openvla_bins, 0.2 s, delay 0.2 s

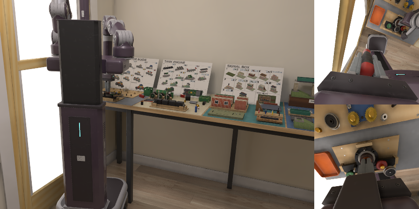R -368 -107 2092, -3 97 25, 93 12 -35, 4. L -607 -378 1913, -3 97 25, 98 8 -21, 30. Base. Camera 507, 3 -97 -26

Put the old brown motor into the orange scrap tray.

128 115 125 128 128 128 0 128 128 128 128 128 128 56 128 128 128
